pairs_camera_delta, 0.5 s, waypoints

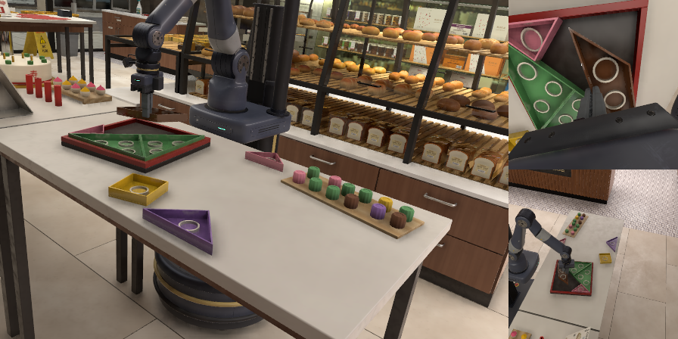R -324 -170 1321, -11 92 37, 28 -33 90, 2. Base. Camera 1269, 11 -93 -36

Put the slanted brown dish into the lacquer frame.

position x=+50 y=+21 z=+11 rotation rx=-1.4 ry=+10.3 rz=+3.8 grip=-2 | base forward=+0 left=+0 turn_left=+0.0
